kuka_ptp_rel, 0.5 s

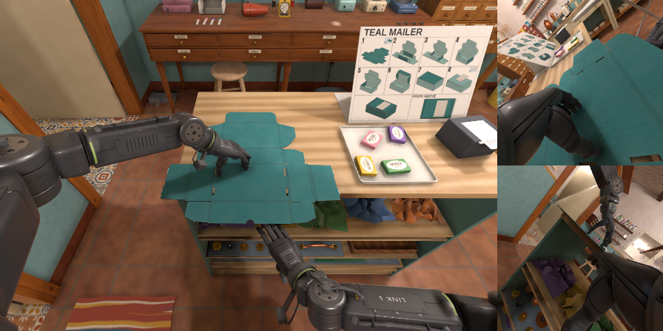R joints 24 48 -88 125 -36 -55 83, 344 -58 760, 36 18 -91, 81 42 41, 81, tips 13 -31 89, 18 110 90, 3 110 91, -11 111 88, -26 105 71. L joints 78 31 -98 81 98 -40 -28, 555 46 845, 0 1 -100, -34 94 1, 64, tips 13 -1 105, 17 -78 106, 3 -77 104, -11 -79 102, -23 -80 90. Torso joints 709. Base. Head 0 50. Camera 127 0 1376, 64 0 -77, 0 -100 0

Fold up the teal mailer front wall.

R: PTP_REL {A1 0.27, A2 -1.32, A3 0.38, A4 1.87, A5 1.68, A6 -3.24, A7 -2.06}
R: SET_middle({middle_x 0.3, middle_y 1.0, middle_z -0.4})
L: PTP_REL {A1 -0.05, A2 -0.03, A3 0.05, A4 -0.12, A5 0.08, A6 -0.04, A7 -0.13}
L: GRIP(65.8)
L: SET_index({index_x 1.1, index_y 0.4, index_z -0.1})
L: SET_middle({middle_x 0.1, middle_y -1.2, middle_z 1.2})
